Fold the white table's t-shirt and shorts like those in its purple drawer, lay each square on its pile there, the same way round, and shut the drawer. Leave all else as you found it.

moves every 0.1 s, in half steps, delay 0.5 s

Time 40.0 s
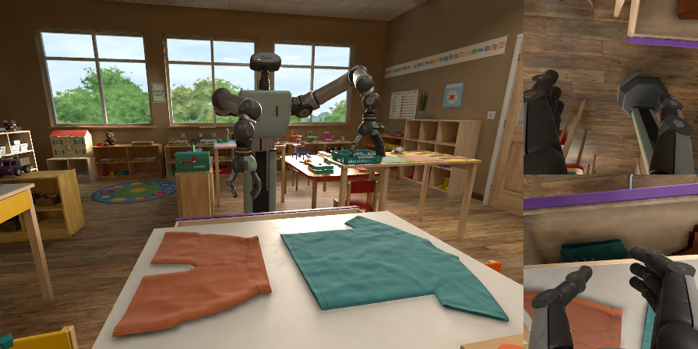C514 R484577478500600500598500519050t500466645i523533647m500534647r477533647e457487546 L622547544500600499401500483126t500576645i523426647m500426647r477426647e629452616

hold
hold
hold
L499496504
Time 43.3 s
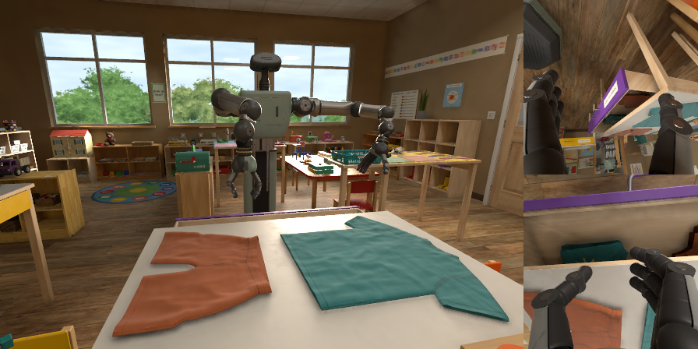C514 R485577479500600500598500518050t500466645i523533647m500534647r477533647e456487546 L633578562457584466555495417126t500576645i523426647m500426647r477426647e648501659

L341514435532492538500e456554393
L344504442533498530500e451536388
L348498451535504520500e446520383
L361494461534508512500e442504382
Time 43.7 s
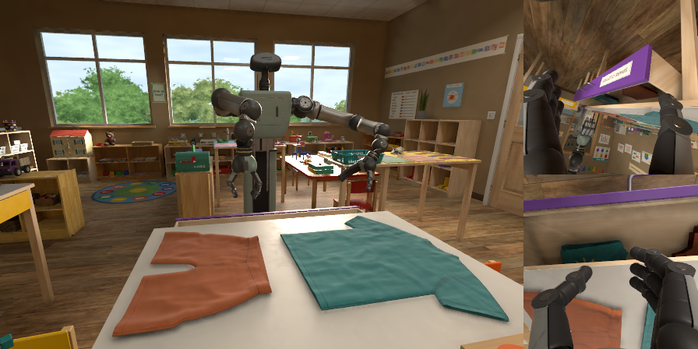C514 R485577479500600500598500518050t500466645i523533647m500534647r477533647e455487546 L602588546432567470563532429126t500576645i523426647m500426647r477426647e643521644

L371490469536508504500e437490385
L385488475535508496500e434478391
L396486480533508488500e431464394
L408486482530506481500e428454400
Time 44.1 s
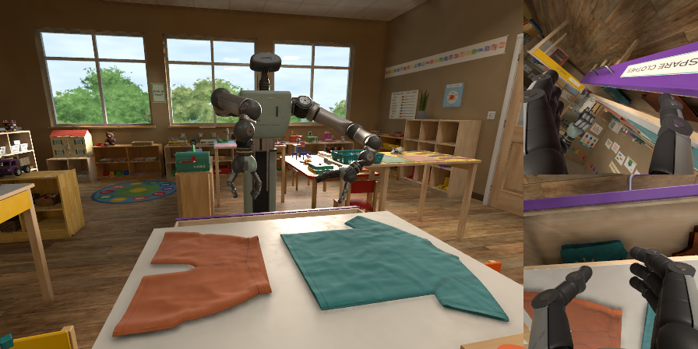C514 R485577479500600500598500518050t500466645i523533647m500534647r477533647e455487546 L568589534419558487553561442126t500576645i523426647m500426647r477426647e633530620

L422488484529504475500e423446407
L434490484528498468500e422440415
L448494483525492462500e422436427
L463498481521488459500e418438437
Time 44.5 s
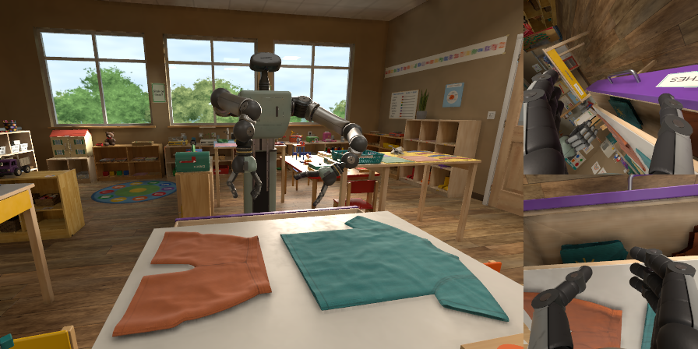C514 R485577479500600500598500518050t500466645i523533647m500534647r477533647e455487546 L546587529421561505552572454126t500576645i523426647m500426647r477426647e620525597

L475498479516484458500e422442448
L486496475510482457500e424442458
L495496473505478458500e429444463
L501492470501476460500e432448472
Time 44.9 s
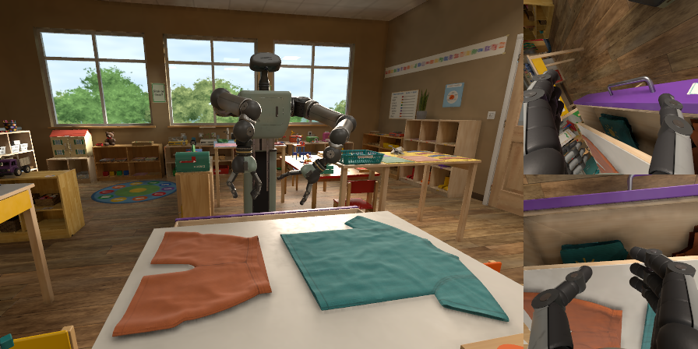C514 R484577479500600500598500518050t500466645i523533647m500534647r477533647e455487546 L531586525439576520571564472126t500576645i523426647m500426647r477426647e604513580

L508490469498478463500e432454480
L512486468496478467500e438458481
L513482470493478470500e447464491
L513478470491480472500e451466489
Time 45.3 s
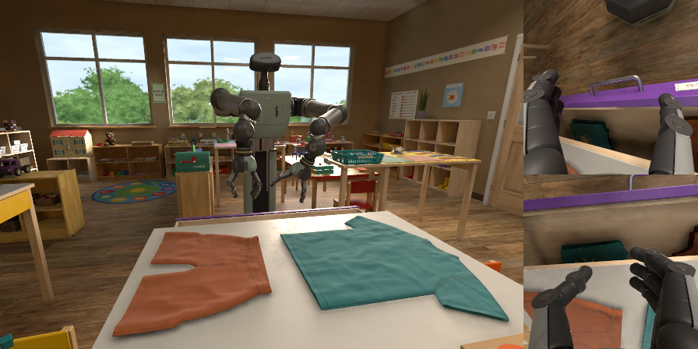C514 R484577479500600500598500518050t500466645i523533647m500534647r477533647e455487546 L529586519459589519589543487126t500576645i523426647m500426647r477426647e589500571

L515478472490482476500e452472496
L515480474491484480500e460478495
L512480478491486484500e466480498
L509482483492490488500
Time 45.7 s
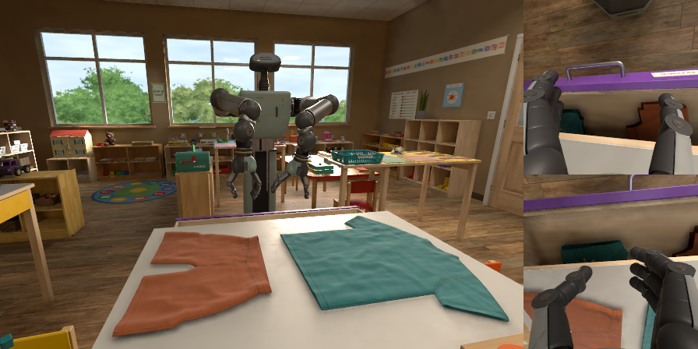C514 R484577479500600500598500518050t500466645i523533647m500534647r477533647e455487546 L532584512480597512598520503126t500576645i523426647m500426647r477426647e578490567

L508486489494492491500
L507488493495494493500
L505492497
hold
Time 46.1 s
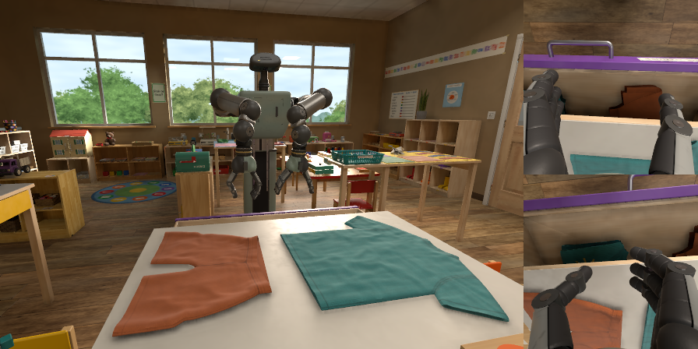C514 R484577479500600500598500518050t500466645i523533647m500534647r477533647e455487546 L535579505495600504599505514126t500576645i523426647m500426647r477426647e570484567

hold
hold
hold
L501500506
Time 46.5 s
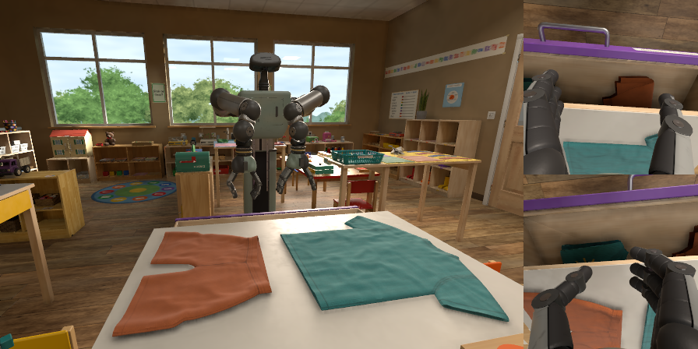C514 R484577479500600500598500518050t500466645i523533647m500534647r477533647e455487546 L536577502500600500598500519126t500576645i523426647m500426647r477426647e568482567

L501498508
hold
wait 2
B501499500
B505497500
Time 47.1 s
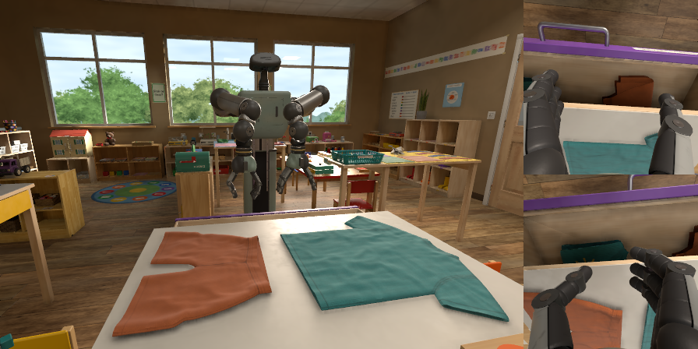C514 R484577479500600500598500518050t500466645i523533647m500534647r477533647e455487546 L536577503500600500598500518126t500576645i523426647m500426647r477426647e568482567

B510495500
B515492500
B520489500
B525487501
B528485501
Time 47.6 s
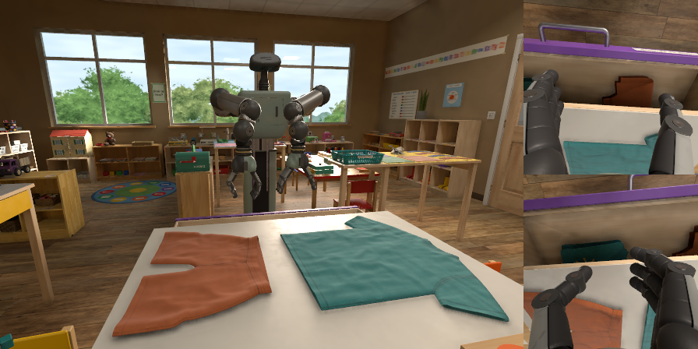C514 R484577478500600500598500518050t500466645i523533647m500534647r477533647e455487545 L536577502500600500598500518126t500576645i523426647m500426647r477426647e568482566

B532483500
B536481500
B540479501
B542477501
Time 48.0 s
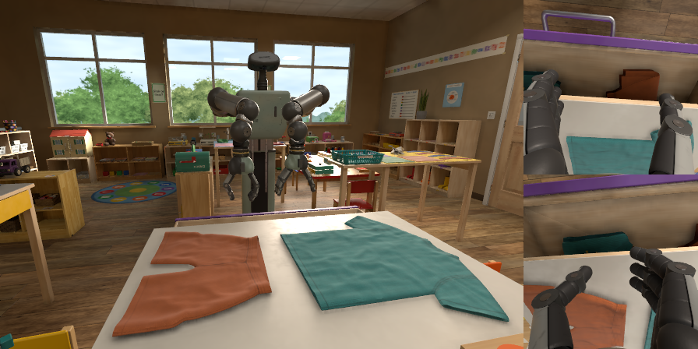C514 R481577467500600500598500519050t500466645i523533647m500534647r477533647e452487536 L533577491500600500598500518126t500576645i523426647m500426647r477426647e565482557

B545475501
B548474500
B550474500
B551473501
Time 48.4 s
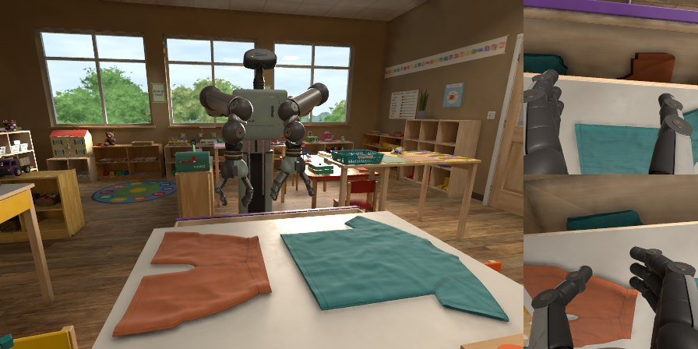C514 R476577452500600500598500519050t500466645i523533647m500534647r477533647e447487519 L528577477500600500598500519126t500576645i523426647m500426647r477426647e560482541

B552472501
B553472501
B552472501
B551472501
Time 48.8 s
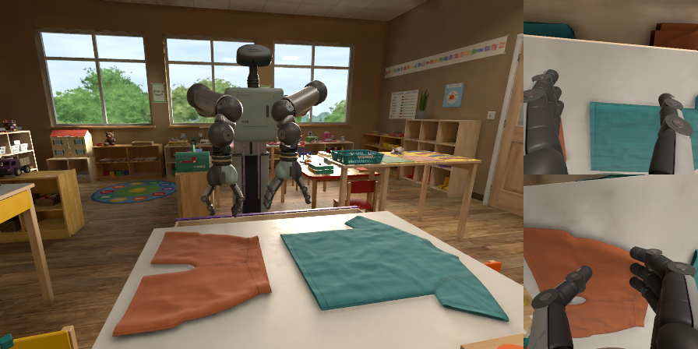C514 R468577427500600500598500519050t500466645i523533647m500534647r477533647e440487497 L520577451500600500598500519126t500576645i523426647m500426647r477426647e553482518

B551473500
B550474500
B548474501
B545476501
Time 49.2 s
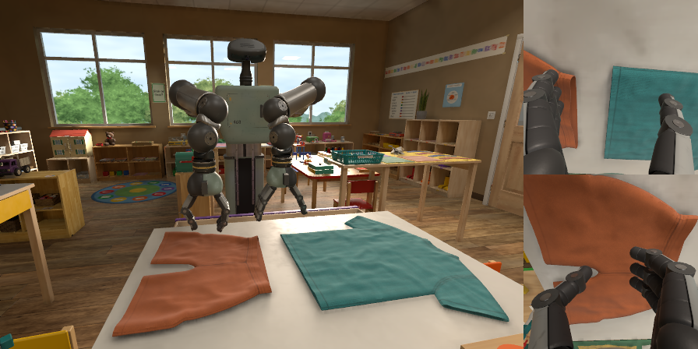C514 R461577402500600500598500519050t500466645i523533647m500534647r477533647e432487472 L512577426500600500598500519126t500576645i523426647m500426647r477426647e545482494

B542478500
B540479500
B536480501
B533482501
